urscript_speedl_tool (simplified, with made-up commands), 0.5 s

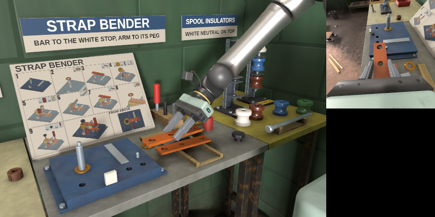R 21 315 686, -65 63 -41, -53 0 85, 41. Camera 404, -1 33 94, 100 2 0

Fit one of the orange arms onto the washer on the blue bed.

speedl(in_tool([0.181, 0.065, 0.123, 0.01, 0.00, -0.02]), a=5)
rq_move(183)
